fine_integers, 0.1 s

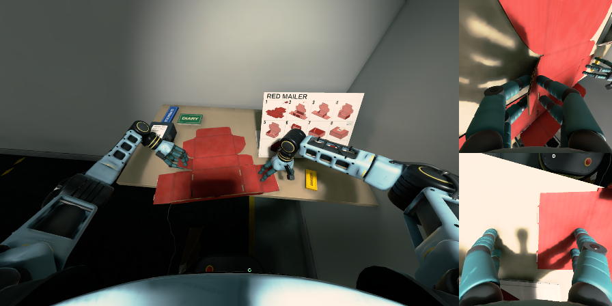R 477 -210 13, 0 2 -100, -14 99 2, 112, tips 19 -67 131, 19 67 131, -19 67 130, -19 -66 131. L 528 214 31, -17 -66 -73, 10 -75 65, 5, tips 19 8 132, 19 -14 131, -19 -12 131, -19 14 131. Base. Head 0 52. Camera 126 1 617, 62 0 -79, 0 -100 0
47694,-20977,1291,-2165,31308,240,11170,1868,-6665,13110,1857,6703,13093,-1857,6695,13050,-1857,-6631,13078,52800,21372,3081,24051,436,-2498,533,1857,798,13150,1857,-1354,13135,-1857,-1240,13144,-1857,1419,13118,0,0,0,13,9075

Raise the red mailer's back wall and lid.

47655,-21002,567,-2155,31337,-35,11164,1843,-6580,13129,1857,6404,13239,-1857,6439,13152,-1857,-6524,13117,52878,21355,3034,24057,444,-2515,0,1857,751,13138,1857,-754,13136,-1857,-871,13146,-1857,867,13115,-3,3,1,4,9075
